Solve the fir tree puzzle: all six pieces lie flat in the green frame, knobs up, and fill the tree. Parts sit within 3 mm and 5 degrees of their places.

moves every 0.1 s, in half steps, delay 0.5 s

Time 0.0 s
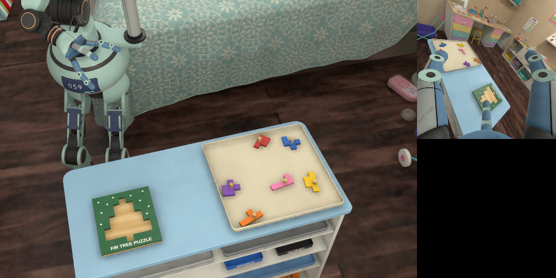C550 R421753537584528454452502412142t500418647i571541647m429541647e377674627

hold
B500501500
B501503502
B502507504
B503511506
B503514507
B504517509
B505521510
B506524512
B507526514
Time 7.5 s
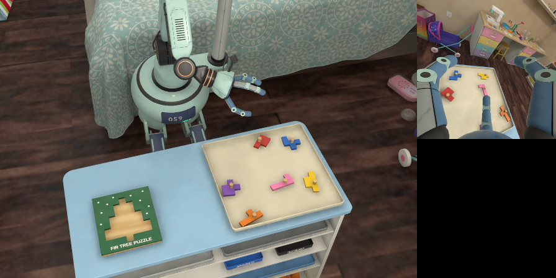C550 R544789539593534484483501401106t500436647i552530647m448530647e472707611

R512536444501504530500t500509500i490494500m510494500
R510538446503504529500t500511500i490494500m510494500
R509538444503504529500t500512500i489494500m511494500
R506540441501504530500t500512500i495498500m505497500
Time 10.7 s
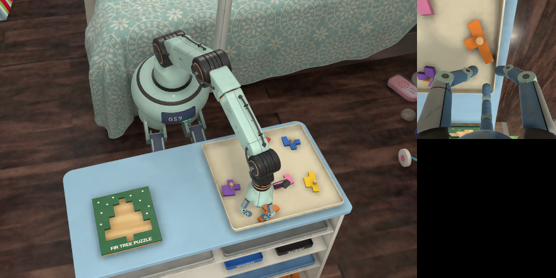C550 R546851469500600500480500402036t500474647i522513646m478513646e507759542

R552504533500486500500
R540514524500490500500
R520520512
R505514503500498500500
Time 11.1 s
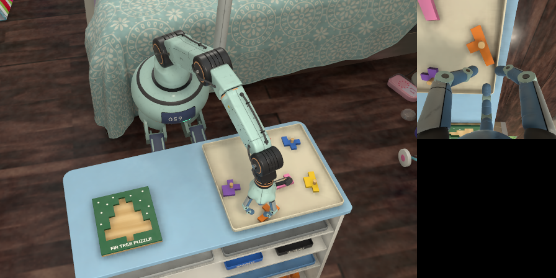C550 R550849472500600500484500401036t500474647i522513646m478513646e508758543

hold
hold
R503512500500498500500t500505500i497498500m503498500
R506524501
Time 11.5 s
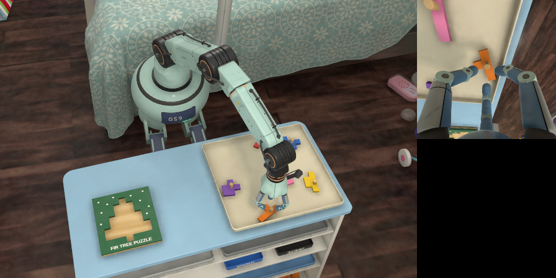C550 R558852477500600500491500400036t500474647i522513646m478513646e512759545

R506528501500498500500t500505500i496498500m504498500
R503526500t500505500i496498500m504498500
R500520500t500505500i496498500m504498500
R500512500t500505500i496498500m504498500
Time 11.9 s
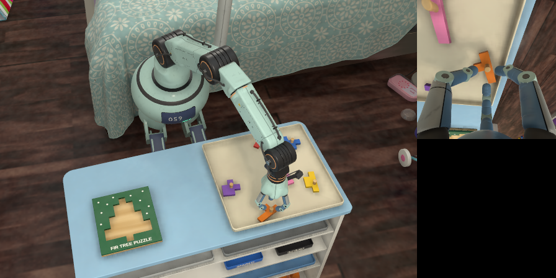C550 R558853477500600500492500400035t500475647i522513646m478513646e513760545

R500506500t500505500i496498500m504498500
Rt500505500i496498500m504498500
Rt500505500i496497500m504497500
Rt500505500i496497500m504497500
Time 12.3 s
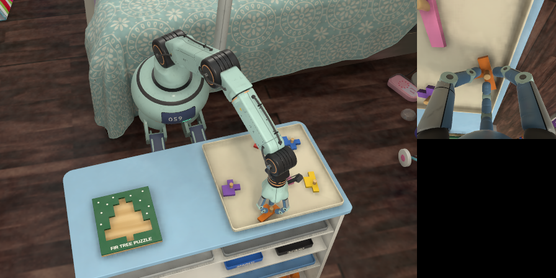C550 R559859477500600500493500400023t500482647i517510646m483510646e514762544

Rt500501500i496497500m504497500
Rt500504498i496498498m504498498
Rt500510495i488493493m512493493
Rt500517491i481489487m519489487
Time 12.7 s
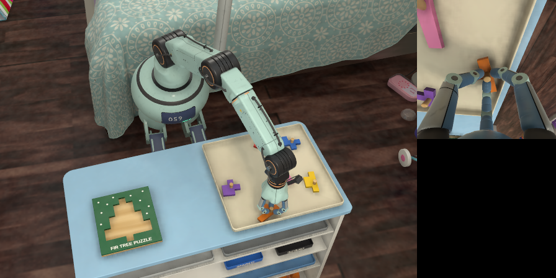C550 R559860477500600500493500400012t500487647i513508647m487508646e514763544

Rt500518490i479488486m520488486
Rt500516490
R500498500i480488486
R500492500
R500486500m520489486
R500474500
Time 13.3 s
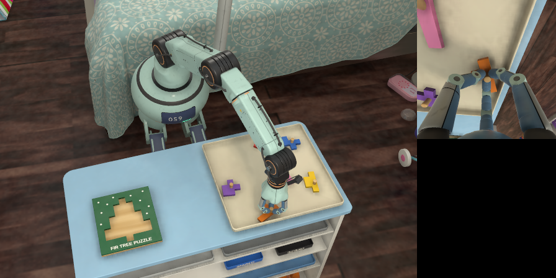C550 R559860477500600500493500400007t500490646i511507646m489506646e514763544

R497462500
R481454492492502493500
R459454484481504489500
R433462477472506484500
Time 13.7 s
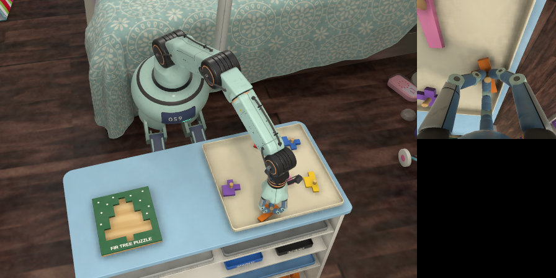C550 R559859477500600500493500400007t500490646i511506646m489506646e514762544

R417470474464508481500
R399476471462510482500
R386480471464512488500
R379484472474512493500
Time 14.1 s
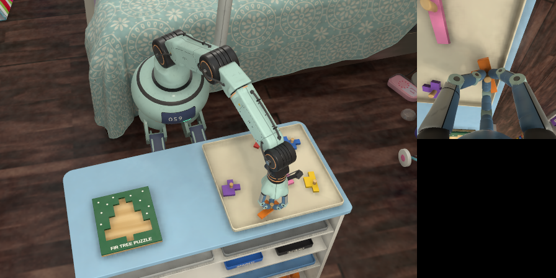C550 R556850476503600495492496400007t500490646i511506646m489506646e509752547

R371486473484514500500
R363490477493514503500
R362492483497514505500
R365496488499516506500
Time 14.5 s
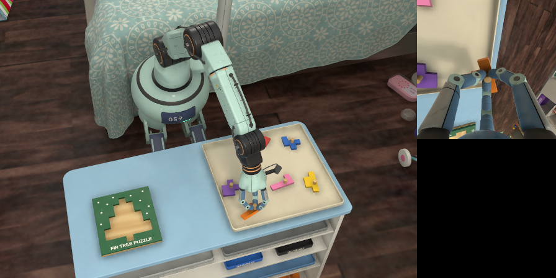C550 R537844469515594469483472406007t500490646i511506646m489506646e495736554

R363500495501516507500
R363502503503514507500
R364504510511514507500
R369508513522516505500
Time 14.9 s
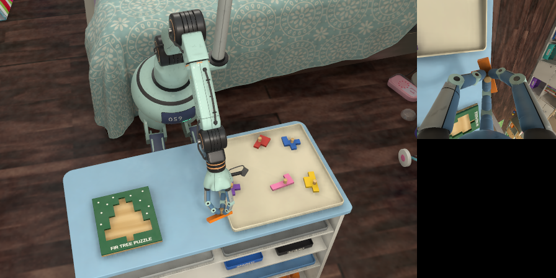C550 R508841463512590458474462411007t500490646i511506646m489506646e484731556

R380514514532514505500
R393518517540512501500
R404520518543510499500t500515492i479489486
R423526516537508498500
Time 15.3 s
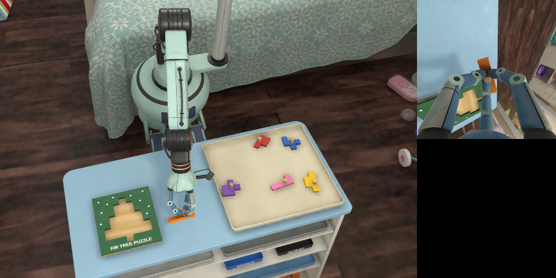C550 R478841462503591459466462414007t500490646i511506646m489506646e474730556

R442532514529508497500
R466532509
R485526504504502499500
R497516503
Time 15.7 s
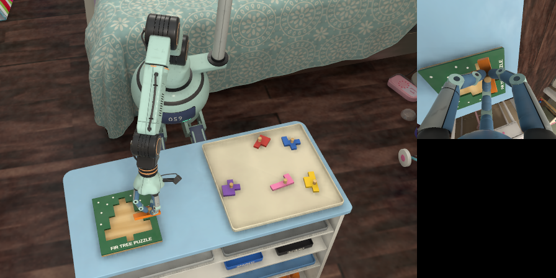C550 R453844466499598482458484411007t500490646i511506646m489506646e465737549

hold
hold
hold
R501500502
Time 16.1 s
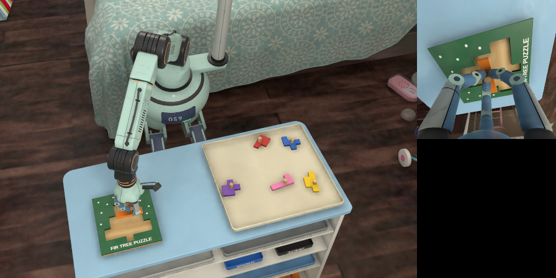C550 R442851469501600499454500411007t500490646i511506646m489506646e460744543

R498502504501500502500
R496504508503500500500
R495506509
R495506509503500500500
R495506507
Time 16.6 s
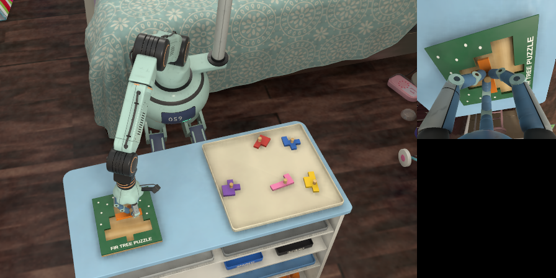C550 R442852469501600499454500411007t500490646i511506646m489506646e460745543

R497508503
R500510500
R500512500
R500512500
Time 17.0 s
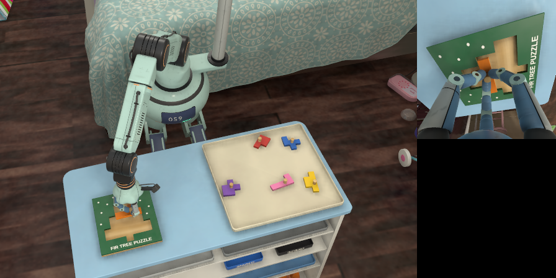C550 R441853471501600501454501411007t500490646i511506646m489506646e460745543

R500512500
R501510502
R503508503
R503508503
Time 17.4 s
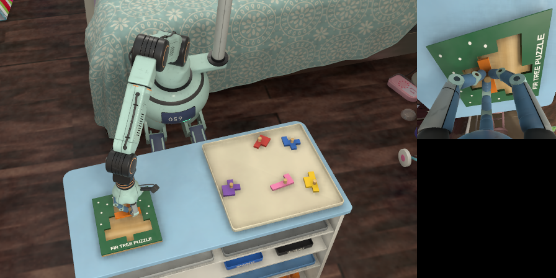C550 R440855471501600501454501411007t500490646i511506646m489506646e459746542

R501506502500502500500
R501504502
R500502500
hold
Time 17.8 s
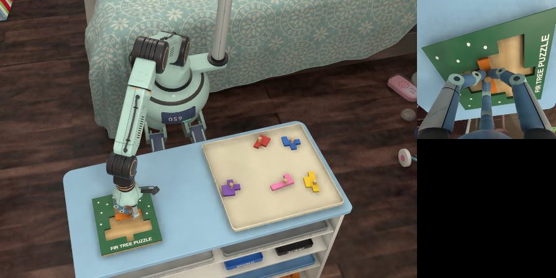C550 R440857472501600502454502411007t500490646i511506646m489506646e459746541

hold
Rt500510495i486493491m514493492
Rt500502499i496498498m503498498
Rt500498500i501501500m499501500
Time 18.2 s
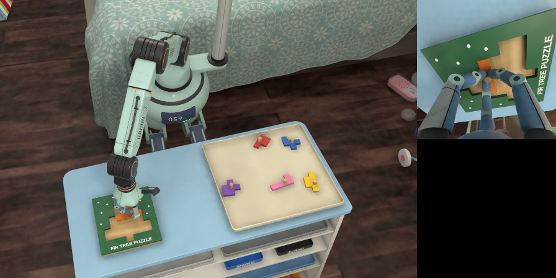C550 R441858472501600501453502412007t500490646i511506646m489506646e459747541

Rt500496500i503502500m497502500
Rt500493500i505503500m495503500
Rt500493500i506503500m494503500
Ri503501500m497502500
hold
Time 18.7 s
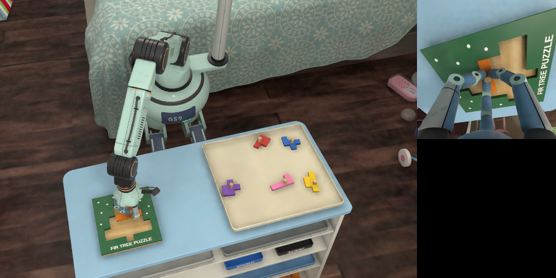C550 R441858472501600501453502412010t500489646i512507646m488507646e459747541

hold
hold
R500494500t500496500i503502500m497502500
R500486500
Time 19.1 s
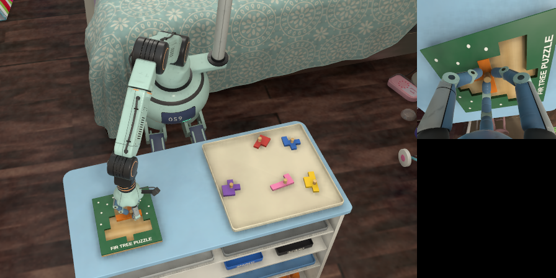C550 R441858472501600501453502412023t500481646i517510646m483510646e459747541

R500474500
R504462499499498498500
R523456494491492502500
R547458488481486505500
R576466482470480504500
R595472477463474505500
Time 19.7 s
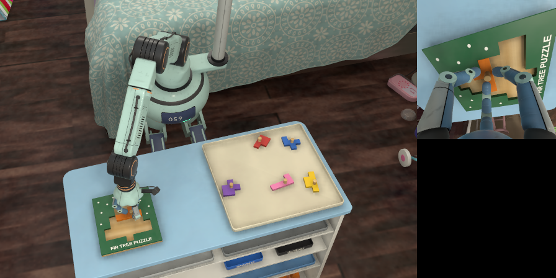C550 R441856472501600501453502412029t500477646i520511646m481511646e460745542

R610478478463470505500
R620484480464468503500
R625488486471466503500
R631490490477466503500
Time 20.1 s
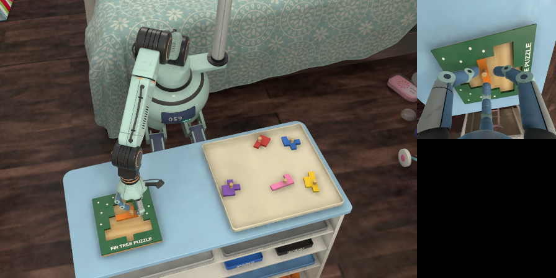C550 R448847470499600491460491409030t500477646i520511646m480512646e465737549

R637492495486464501500
R636496500494464502500
R633498506497466503500
R635498512497466503500
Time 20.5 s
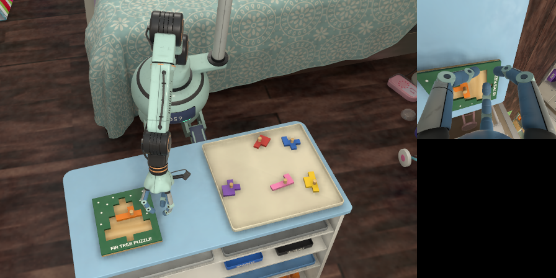C550 R472843465501594465481465408030t500477646i520511646m480512646e475730556

R636498519498466504500
R634500526498466504500
R632502532498466501500
R631504538498466501500
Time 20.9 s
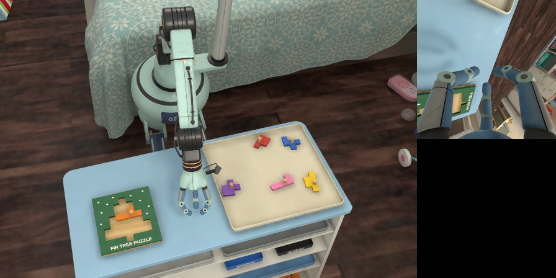C550 R502841464509590458507457410030t500477646i520511646m480512646e484730557

R630506544501466504500
R624508549505468506500
R624508554510468510500
R621508557514466514500
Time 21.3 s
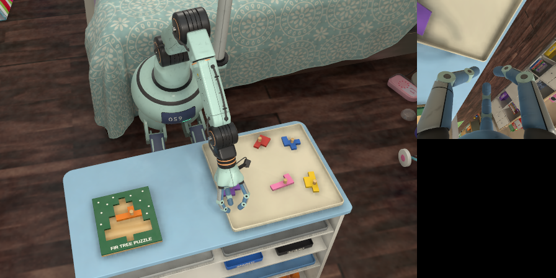C550 R532841469517590459531456416030t500477646i520511646m480512646e494732558

R615512559519468518500
R610514563524470520500
R601518565524472524500
R592522562524474524500
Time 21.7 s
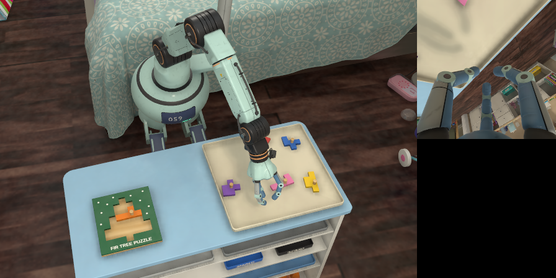C550 R560843480522592466553460425030t500477646i520511646m480512646e505737559

R577526554521478519500
R559530545515482516500
R535528528508488509500
R516526513
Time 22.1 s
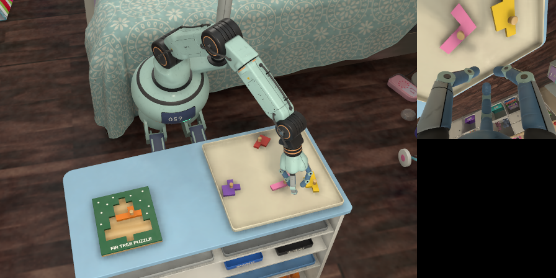C550 R585845494514598485574480436030t500477646i520512646m480512646e521749558

R503514503
hold
hold
R499516498t500505500i496498500m503498500
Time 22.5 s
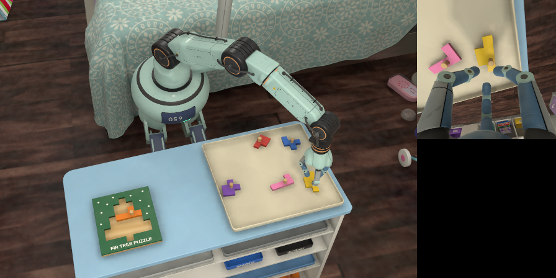C550 R599851506500600500585500447030t500477646i520512646m480512646e533766558

R499530498
R499528498m503498500
R499516498t500505500i496498500m504498500
Ri496498500m503498500
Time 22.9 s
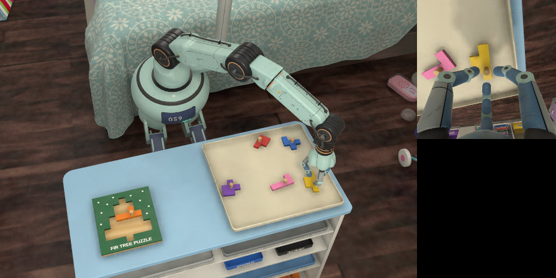C550 R600854507500600500585500448030t500477646i520512646m480512646e534766558

R500502500t500505500i496498500m504498500
Rt500505500i496498500m504498500
Rt500505500i496498500m504498500
Rt500505500i496497500m504498500
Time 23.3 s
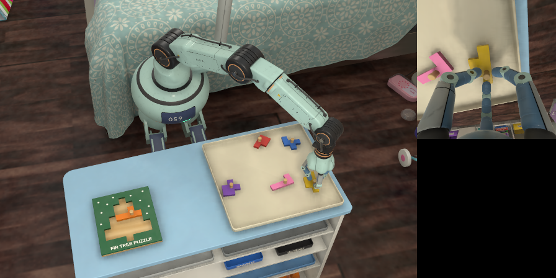C550 R600859507500600500585500448022t500482646i517510646m483510646e534769557

Rt500503498i497498498m503498498
Rt500509495i489493493m511493493
Rt500515491i481489487m518489488
Rt500516490i479488485m520488486
